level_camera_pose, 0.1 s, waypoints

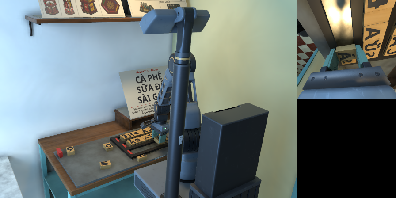R 82 730 1336, -4 100 6, -58 -7 81, 49. Base. Camera 790, 1 35 94, 100 -4 0
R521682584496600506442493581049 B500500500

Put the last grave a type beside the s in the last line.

R521683584497600506442493581040
